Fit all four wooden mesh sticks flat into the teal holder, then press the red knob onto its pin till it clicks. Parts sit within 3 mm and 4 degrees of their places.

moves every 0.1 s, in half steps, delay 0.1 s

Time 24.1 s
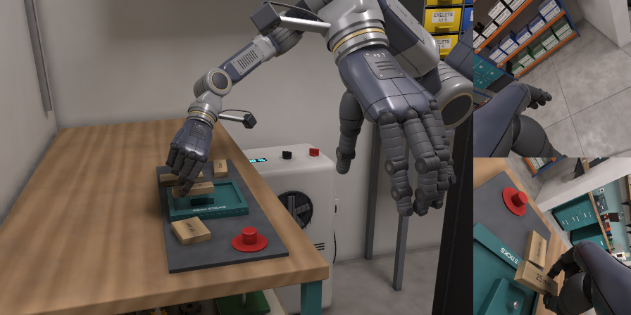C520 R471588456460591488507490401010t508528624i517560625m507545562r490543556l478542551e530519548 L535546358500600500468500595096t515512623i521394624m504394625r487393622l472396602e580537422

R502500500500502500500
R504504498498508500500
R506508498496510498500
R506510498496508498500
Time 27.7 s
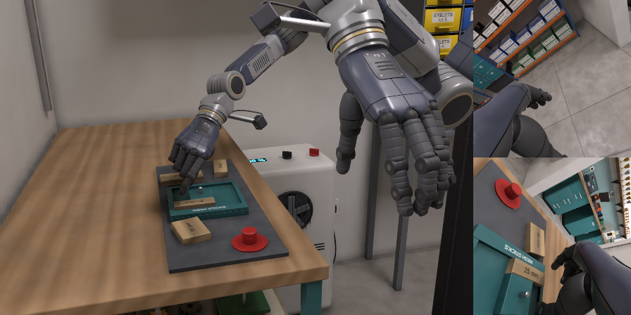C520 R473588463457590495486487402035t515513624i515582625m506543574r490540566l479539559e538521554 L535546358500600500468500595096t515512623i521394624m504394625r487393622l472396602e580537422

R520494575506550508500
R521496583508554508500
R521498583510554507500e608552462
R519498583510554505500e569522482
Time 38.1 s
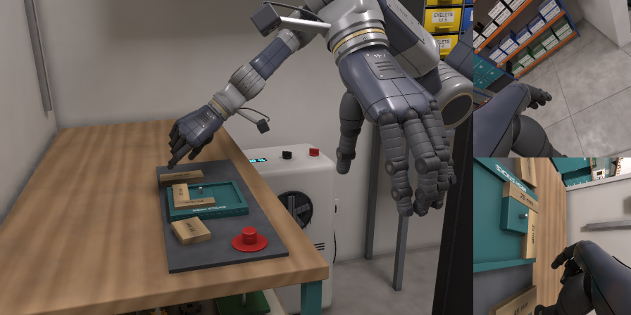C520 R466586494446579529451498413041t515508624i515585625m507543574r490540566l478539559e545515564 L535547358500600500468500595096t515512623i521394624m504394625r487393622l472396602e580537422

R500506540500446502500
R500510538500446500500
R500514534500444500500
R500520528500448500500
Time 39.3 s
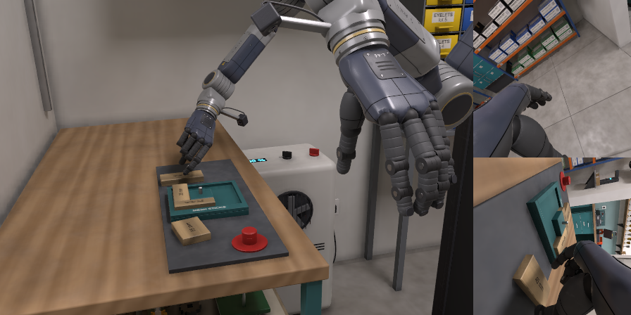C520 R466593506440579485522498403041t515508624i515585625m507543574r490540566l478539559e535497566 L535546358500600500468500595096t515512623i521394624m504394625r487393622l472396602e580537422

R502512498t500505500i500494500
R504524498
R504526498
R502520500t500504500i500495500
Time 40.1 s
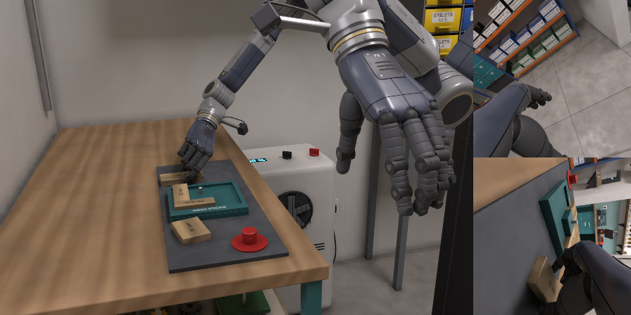C520 R466599506440579484523498403028t515516624i515575625m507543574r490540566l478539559e535502564 L535546358500600500468500595096t515512623i521394624m504394625r487393622l472396602e580537422

Rt500504500i500495500
Rt501508499i501492499m500500499
Rt502524495i503477494m500500497r500500498l501500498
Rt504538488i506464486r500500497
R502494500t504541485i506461483m500500497l501501497
R502474498t504543484i508459482m500500497r500500497
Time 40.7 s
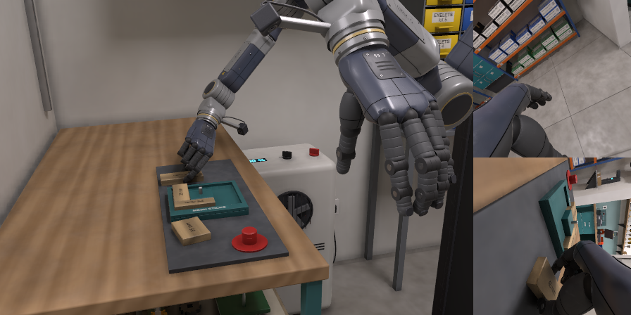C520 R466599506440579484523498403024t515519624i514572625m507543572r490540564l479539558e535502564 L535546358500600500468500595096t515512623i521394624m504394625r487393622l472396602e580537422

R504450496m500500497r500500497l501500498
R517436479m500500497l500500498
R534436460500502500500m500500497r500500497l500500498
R551454439500504500500
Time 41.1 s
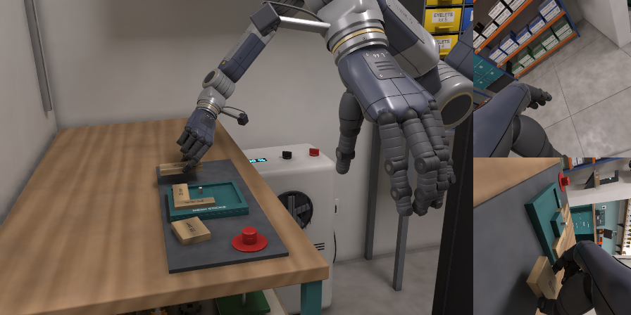C520 R467591504440579485522498403023t515520624i514572625m507543568r490540561l479540555e535495567 L535546358500600500468500595096t515512623i521394624m504394625r487393622l472396602e580537422

R560478427500504500500m500500497r500501497l500501498
R562496423500504500500
R556504429
R545510445m500501498r500501498l500501498
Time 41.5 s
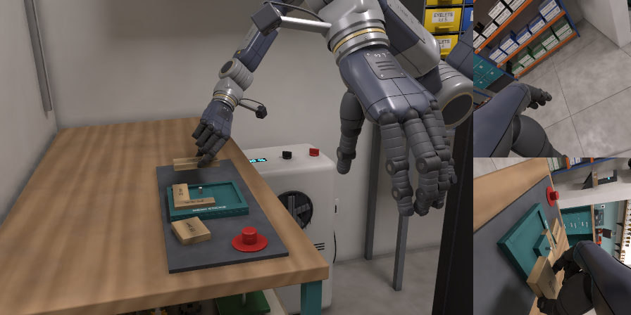C520 R479585490440579487519498402023t515520624i514572625m507543565r490541558l478541553e537493568 L535547358500600500468500595096t515512623i521394624m504394625r487393622l472396602e580537422

R532514464
R517510483
R506502494498502500500t503541484m500501499r500502499
hold
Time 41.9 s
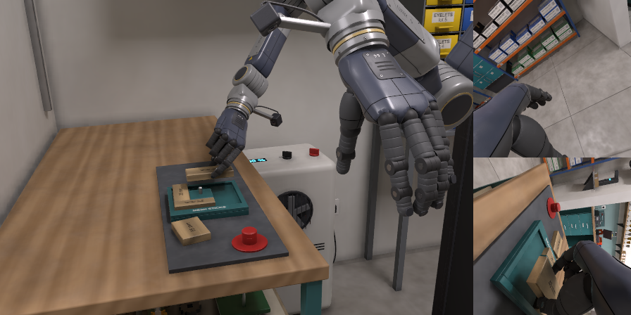C520 R486588482440579487519498402023t515520624i514572625m507544563r490541556l478542551e538498567 L535547358500600500468500595096t515512623i521394624m504394625r487393622l472396602e580537422

R502498500500500500500
hold
R504504500502498500500
R504508502
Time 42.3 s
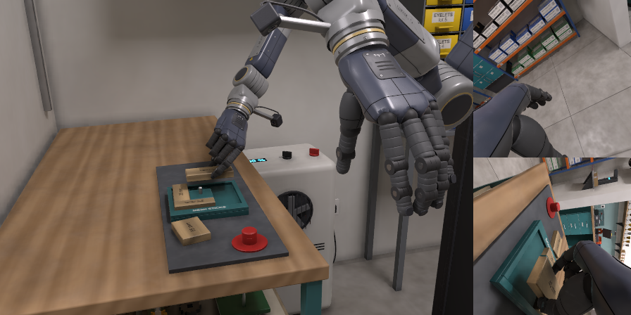C520 R486588481440579487518498402024t515520624i514572625m507545562r490543556l478542551e538498567 L535546358500600500468500595096t515512623i521394624m504394625r487393622l472396602e580537422

R504510502502498502500
R504510502
R504508500
R502508500
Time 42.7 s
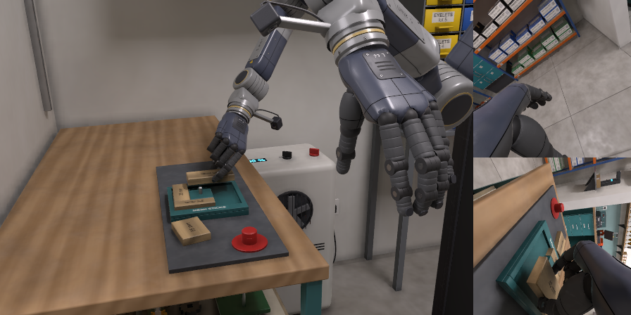C520 R486590482440579487520499402024t515520624i514572625m507545562r490543556l478542551e538500567 L535546358500600500468500595096t515512623i521394624m504394625r487393622l472396602e580537422

R502510500
R502510500
R502508500
R500508496
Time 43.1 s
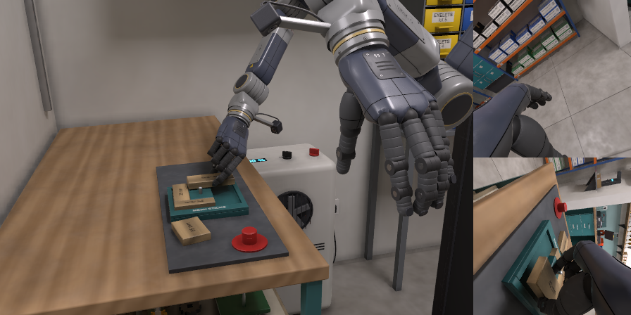C520 R486593482440579487520499402024t515520624i514572625m507545562r490543556l478542551e539502566 L535547358500600500468500595096t515512623i521394624m504394625r487393622l472396602e580537422

R500508494
R500506496
R502506498
hold
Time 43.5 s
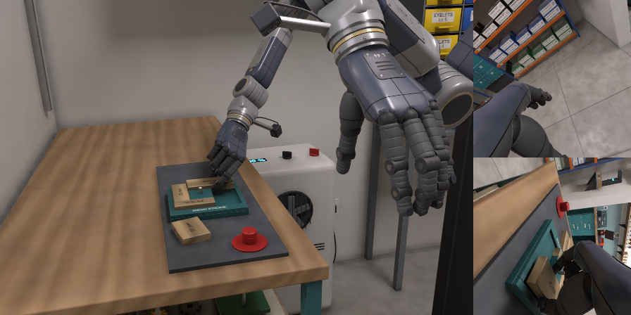C520 R485595481440579487520499402024t515520624i514572625m507545562r490543556l478542551e538504565 L535546358500600500468500595096t515512623i521394624m504394625r487393622l472396602e580537422

R502500500
R502500500500498500500
hold
hold
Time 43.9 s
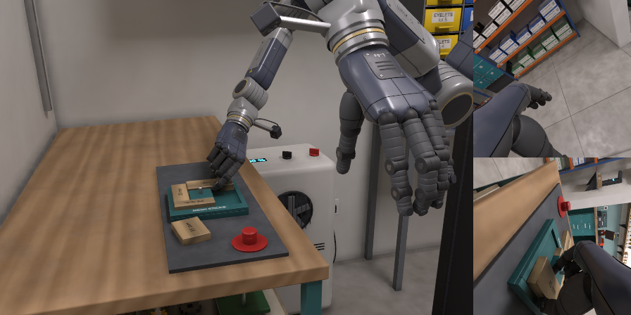C520 R485595481440579487520499402024t515520624i514572625m507545562r490543556l478542551e538505565 L535546358500600500468500595096t515512623i521394624m504394625r487393622l472396602e580537422

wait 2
R502500498t501522495i504477494
R502502498t501500500i500499500
Rt500499500i500502500
R502502500t500498500i499503500
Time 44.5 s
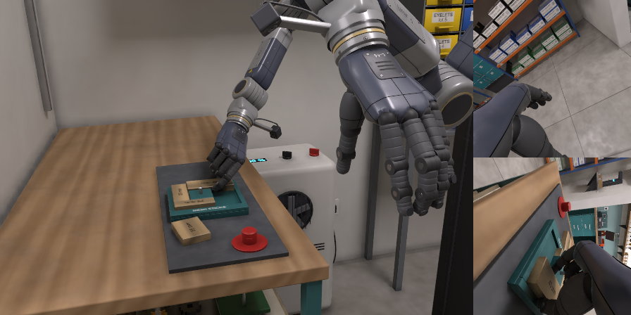C520 R485595481440579487520499402025t514519624i515573626m507545562r490543556l478542551e538505565 L535546358500600500468500595096t515512623i521394624m504394625r487393622l472396602e580537422

Rt501497500i500503500
R502502500t501492500i500507500m500499503r500499502l500499501
Rt502491500i501507500m500499506r500497503l501497503
R500486496500502500500t503490500i501507500r500499505l501498505
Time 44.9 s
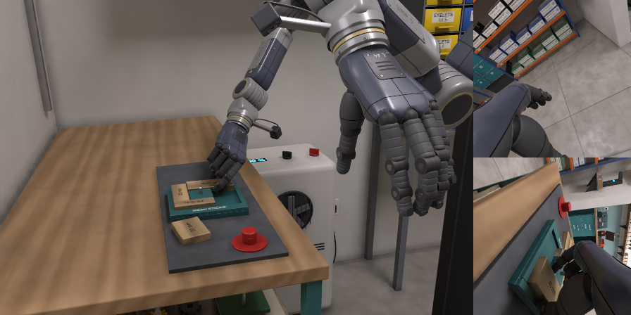C520 R486596481440579487520499402030t513516624i514577626m507545563r490543556l478542551e538505565 L535547358500600500468500595096t515512623i521394624m504394625r487393622l472396602e580537422

R499458488t501489500i500510500m500500506r500499503l501499503
R496448472500514500500t500493500i500508500m500500506r500499506l500500502
R493460452500536498500t499497500r500499505l500501503
R491474436500550498500l500500503
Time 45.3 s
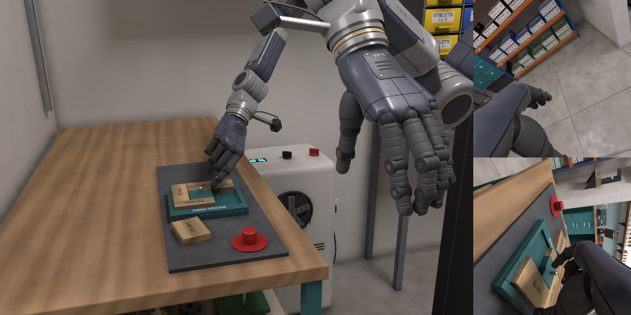C520 R485589479439579490516499401048t515503624i515589626m507544571r490541561l479539555e536501565 L535546358500600500468500595096t515512623i521394624m504394625r487393622l472396602e580537422

R488484431498554500500t500501500m499500501
R488490431498556500500r500500501l500500502
R488494431498556500500m500500501
R486496431498554500500l500500501
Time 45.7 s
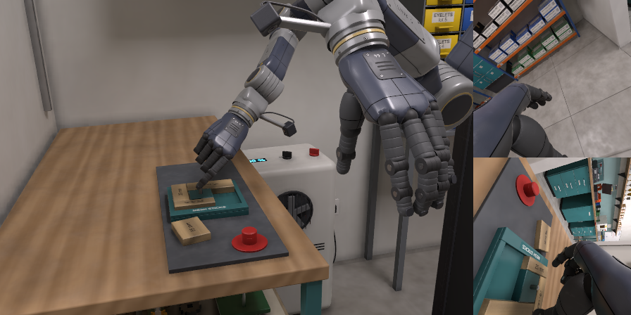C520 R482585465441580513476498403049t515503624i515590626m506544574r490540565l478540558e536518555 L535547358500600500468500595096t515512623i521394624m504394625r487393622l472396602e580537422

R486498433500554500500e498584382
R486502433500556500500e489562372
R486506433498556500500e481538367
R486512435498556500500e473514367
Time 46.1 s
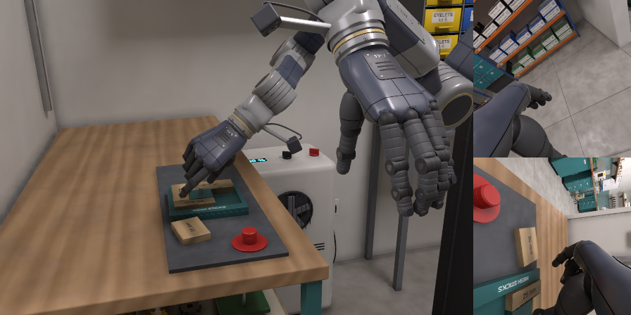C520 R478585451452581534439498420049t515503624i515590626m506544574r490540566l478540559e536536531 L535547358500600500468500595096t515512623i521394624m504394625r487393622l472396602e580537422

R487518437498554502500e469494365
R489524445498548502500
R492532460498538502500
R497530478498524502500
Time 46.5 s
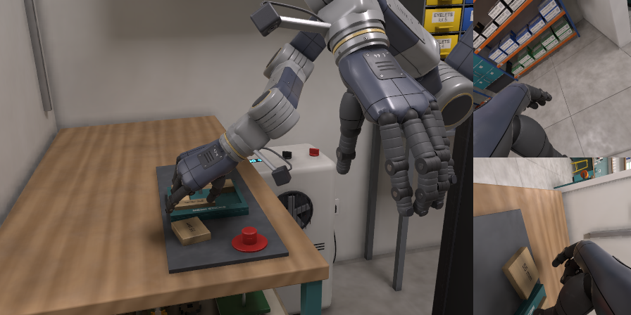C520 R476589439470582549413498451049t515503624i515590626m506544574r490540566l478540559e530536503 L535547357500600500468500595096t515512623i521394624m504394625r487393622l472396602e580537422

R500514492
hold
hold
hold
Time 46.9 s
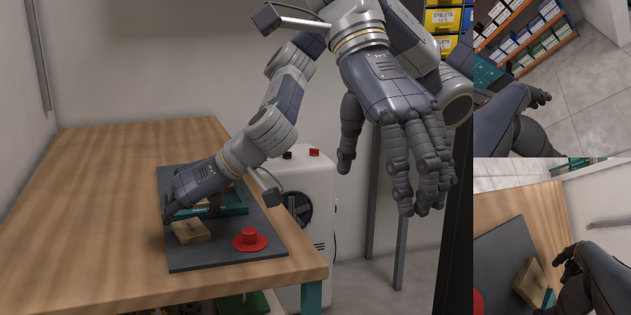C520 R475593436475582552408497460049t515503624i515590626m506544574r490540566l478540559e530535495 L535547357500600500468500595096t515512623i521394624m504394625r487393622l472396602e580537422

hold
hold
R502500502
hold
hold
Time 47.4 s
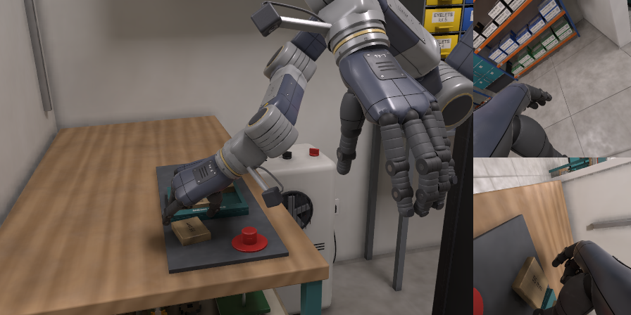C520 R475593436474582552408496460049t515503624i515590626m506544574r490540566l478540559e530535495 L535547357500600500468500595096t515512623i521394624m504394625r487393622l472396602e580537422

hold
R504510502t500506500i500496500
R504522502
R502526502t500506500
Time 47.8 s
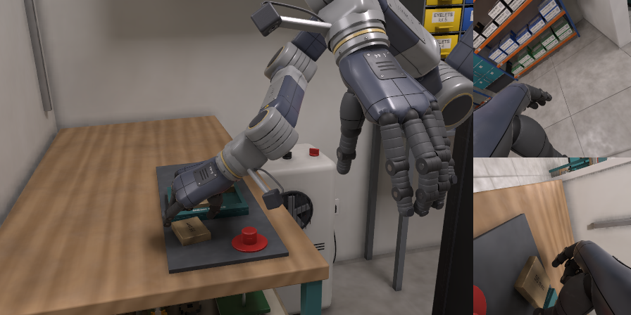C520 R475595436474582552408496460045t515506624i515588626m506544574r490540566l478540559e531535495 L535547357500600500468500595096t515512623i521394624m504394625r487393622l472396602e580537422

R502522502t500505500i500496500
R502514502t500505500i500496500
R502506500t500504500i500496500
Rt500503500i500496500
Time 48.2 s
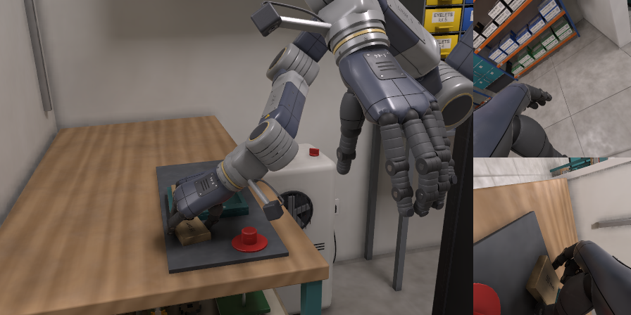C520 R475599436474582552408496460036t515512624i515583626m506544574r490540566l478540559e532536494 L535547357500600500468500595096t515512623i521394624m504394625r487393622l472396602e580537422

Rt500503500i500496500
Rt500503500i500495500
Rt501506500i501493500
R502498502t501522496i502478496m500500497r500500498l501500498
Rt503537490i504464489r500500497
Rt504542487i505460486m500500497l501501497
Rt504544485i506458484m500500497r500500497
